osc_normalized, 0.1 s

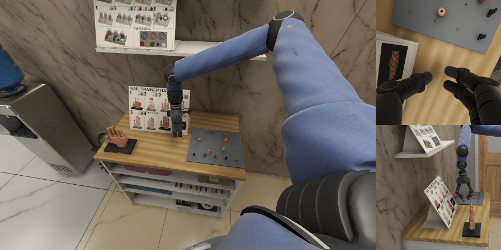R 715 -252 100, -6 3 -100, -93 35 7, 22, tips 0 -23 177, 15 21 178, -15 21 178. Head -26 43. Camera 132 -42 744, 65 -31 -69, -43 -90 0

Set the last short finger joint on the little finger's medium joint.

[-0.047, -0.131, -0.039, -0.003, 0.001, -0.011, 0.72, 0.000, 0.000, 0.000, 0.000, 0.000, 0.000, 0.000, 0.000, 0.000, 0.000, 0.000]
